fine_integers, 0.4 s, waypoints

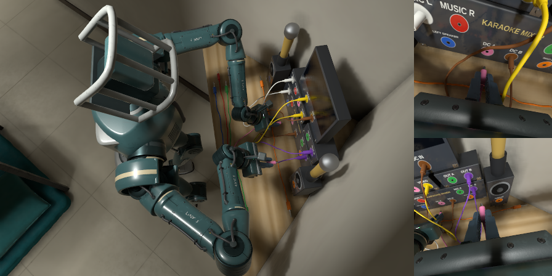R 438 -161 1005, 75 0 -66, 1 -100 1, 10. L 533 54 842, 76 1 -65, 1 -100 0, 11. Base. Camera 247 -410 1981, -1 35 -94, 99 -10 -5
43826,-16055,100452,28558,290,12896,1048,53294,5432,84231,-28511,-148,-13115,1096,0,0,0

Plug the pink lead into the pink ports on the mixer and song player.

43825,-16052,100454,28559,293,12897,46,56036,5371,84207,-28518,-142,-13130,0,1,0,0
